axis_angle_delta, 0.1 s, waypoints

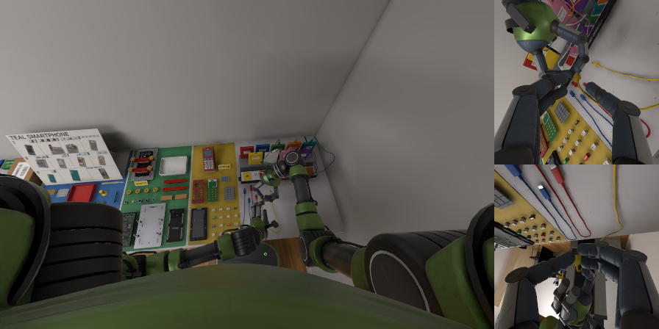R 359 -61 117, -60 24 -76, -18 -97 -15, 4, tips 0 -11 129, 12 9 129, -12 12 131. L 305 -54 153, 84 -16 -51, -52 -50 -70, 26, tips 0 22 146, 12 -21 147, -12 -21 147. Base. Head 3 62. Camera 97 3 953, 47 2 -88, 5 -100 0

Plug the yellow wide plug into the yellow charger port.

right position: 0.0 0.0 0.0; gripper: 0.0; thumb: 0.0 0.2 -0.1; index: 0.0 0.0 0.0; middle: 0.0 -0.3 -0.1
left position: 2.1 -0.7 -1.7; rotation: -0.23 -0.97 0.01 9.1; gripper: 2.6; thumb: 0.0 0.0 0.0; index: 0.0 0.0 0.0; middle: 0.0 0.0 0.0
base: 0.0 0.0 0.0
head: -0.1 0.0
